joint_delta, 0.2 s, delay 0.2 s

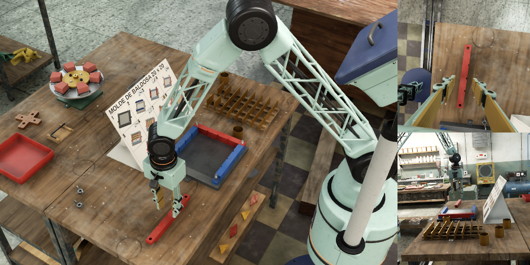R joints -33 36 118 -1 27 -55, 584 360 90, 0 -1 -100, 100 -1 0, 56. Torso joints 166. Base. Camera -54 1171 1403, 39 -62 -68, -85 -53 0

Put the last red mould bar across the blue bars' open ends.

R502506505513484486500 B500500500
